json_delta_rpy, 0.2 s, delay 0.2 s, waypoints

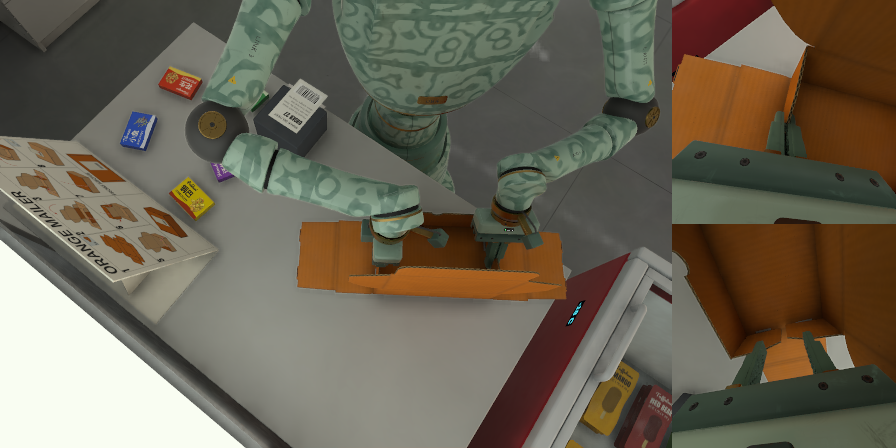R 443 -116 84, 1 0 -100, 100 -8 1, 52. L 464 113 31, 51 -4 -86, -6 -100 1, 2. Base. Camera 687 -221 970, -31 2 -95, 3 100 1

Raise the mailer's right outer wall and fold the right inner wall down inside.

{"right": {"position": {"x": 2.0, "y": -1.9, "z": 0.3}, "rotation": {"roll": -0.4, "pitch": 0.4, "yaw": -0.6}}, "left": {"position": {"x": 0.0, "y": 0.4, "z": -2.0}, "rotation": {"roll": -0.6, "pitch": 0.1, "yaw": -0.2}, "grip": 0.00}, "base": {"forward": 0.0, "left": 0.2, "turn_left": 0.1}}
